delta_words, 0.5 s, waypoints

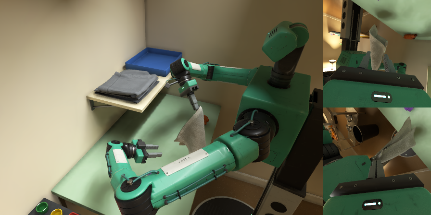R 171 555 820, 38 70 -60, -30 71 64, 2. L -6 735 710, 89 32 33, -35 0 94, 40. Base. Camera 953, 1 56 83, 100 -2 0

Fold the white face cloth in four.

R right 1 near 4 ccw 3 close 2 L right 5 up 1 away 1 tipaway 1 cw 2 tipright 1 B500500500
